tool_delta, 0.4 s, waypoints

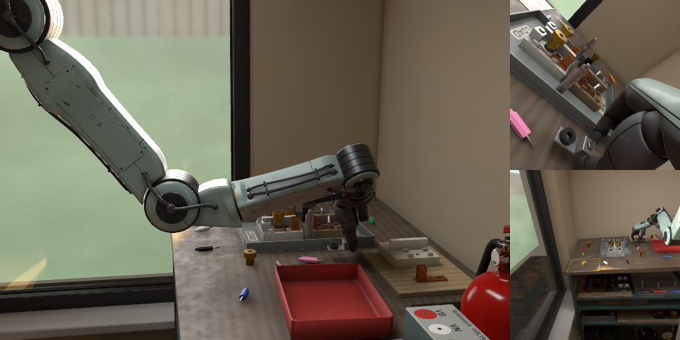R 209 452 1285, 20 96 20, -4 -20 98, 7, tips 20 39 148, 21 75 150, 8 54 76, -13 51 67. Base. Camera 500, 0 22 97, 100 0 0

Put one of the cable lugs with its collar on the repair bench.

R505495524500500500493t501507498i501492498m500499501r500499501 B500500500
